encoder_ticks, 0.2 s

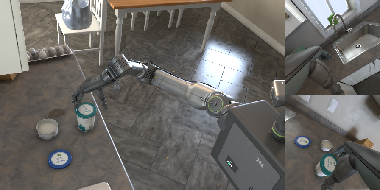R joints 34 72 116 58 -103 48, 586 -522 142, 2 -2 -100, 94 -34 2, 113, tips 18 -10 148, 25 121 150, 5 121 149, -15 121 145, -32 115 126. L joints 23 135 124 119 -55 37, 443 405 328, 0 0 -100, -100 0 0, 114, tips 18 13 147, 25 -124 148, 5 -124 149, -15 -125 145, -33 -123 122. Torso joints 636. Camera 869 430 1073, -37 -66 -65, -91 39 12
2437,2862,3370,2708,873,2590,113,18,-10,148,25,121,150,5,121,149,-15,121,145,-32,115,126,2307,3590,3457,3403,1426,2469,114,18,13,147,25,-124,148,5,-124,149,-15,-125,145,-33,-123,122,636

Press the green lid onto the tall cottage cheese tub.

2384,2935,3450,2770,915,2675,112,18,-10,148,25,121,149,5,122,149,-15,122,145,-33,121,123,2307,3590,3457,3403,1427,2469,114,18,13,147,25,-124,148,5,-124,149,-15,-125,145,-33,-123,122,636
